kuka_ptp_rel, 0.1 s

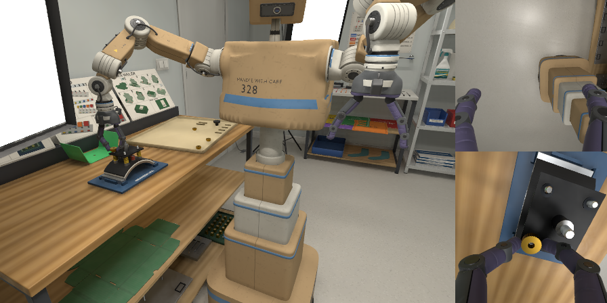R joints -46 133 13 90 -47 27 20, 384 -507 127, 0 0 -100, -25 97 0, 24, tips 0 -20 146, 0 21 146. L joints 143 35 -134 101 -74 38 -125, 389 332 285, 0 0 -100, 0 -100 0, 126, tips 0 75 146, 0 -74 147. Torso joints 503. Base. Camera 1026 299 485, -83 -41 -38, -44 90 -2

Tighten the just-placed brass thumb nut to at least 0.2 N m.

R: PTP_REL {A1 -0.57, A2 -1.08, A3 2.12, A4 -0.21, A5 -2.08, A6 -0.84, A7 10.60}
R: GRIP(5.5)
R: SET_thumb({thumb_x 0.0, thumb_y 4.7, thumb_z -1.7})
R: SET_index({index_x 0.0, index_y -6.6, index_z -2.8})
